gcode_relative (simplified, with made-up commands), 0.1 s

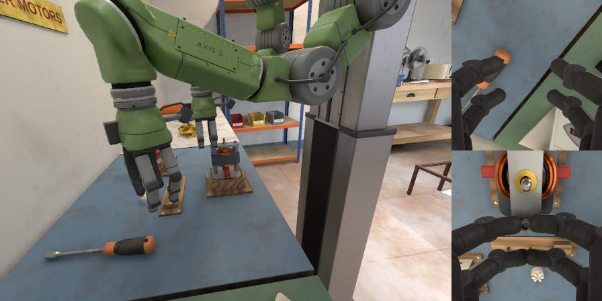R 315 16 960, 0 0 -100, -5 100 0, 4, tips 18 -11 129, 18 9 130, -18 6 129, -18 -6 129. L 411 274 981, 0 -1 -100, -54 84 0, 45, tips 18 30 146, 18 -31 147, -18 -30 146, -18 30 147. Base. Camera 311 593 1174, -8 -93 -37, -99 11 -6

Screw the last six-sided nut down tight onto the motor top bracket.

T1 G91 G1 X-2.0 Y-3.3 Z0.0 A0.0 B-0.1 C-12.5 S0.0
T2 G91 G1 X0.0 Y0.0 Z0.0 A0.0 B0.0 C0.0 S44.5
